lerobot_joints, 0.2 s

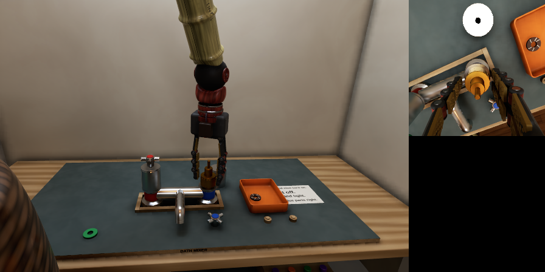R joints 20 42 35 73 1 29 167, 622 -218 105, 1 0 -100, -15 -99 0, 54. Torso joints 417. Base. Camera -3 -287 448, 93 12 -34, 14 -99 3
{"j1.pos": 20.5, "j2.pos": 42.3, "j3.pos": 34.7, "j4.pos": 72.8, "j5.pos": 0.6, "j6.pos": 29.2, "j7.pos": 167.4, "grip.pos": 41, "t1.pos": 416.9, "forward.pos": 0.0, "left.pos": 0.0, "turn_left.pos": 0.0}

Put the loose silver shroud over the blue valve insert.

{"j1.pos": 20.4, "j2.pos": 39.4, "j3.pos": 34.3, "j4.pos": 74.5, "j5.pos": 0.6, "j6.pos": 31.0, "j7.pos": 167.5, "grip.pos": 41, "t1.pos": 417.0, "forward.pos": 0.3, "left.pos": 0.0, "turn_left.pos": 0.0}
